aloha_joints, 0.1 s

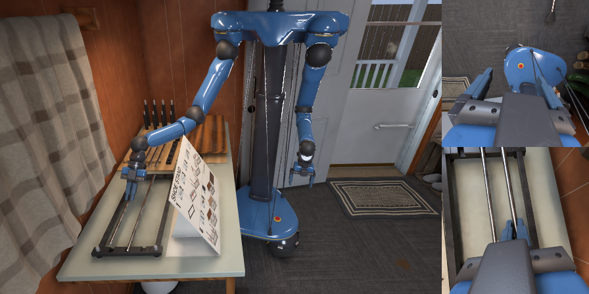R joints 27 34 56 19 -60 -53, 703 -469 848, 59 0 -81, 29 -94 20, 11. L joints 6 -32 115 0 -83 0, 232 231 713, 0 0 -100, 10 -100 0, 94. Torso joints 675. Base. Camera 1357 120 1549, -83 -24 -50, -28 96 -1
[0.101, -0.550, 2.000, -0.001, -1.453, -0.002, 1.00, 0.478, 0.601, 0.985, 0.323, -1.041, -0.924, 0.11, 0.675, 0.000, 0.000, 0.000]

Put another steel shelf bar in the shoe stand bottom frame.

[0.101, -0.551, 2.001, -0.001, -1.452, -0.002, 1.00, 0.471, 0.622, 0.919, 0.321, -0.990, -0.932, 0.00, 0.675, 0.000, 0.000, 0.000]
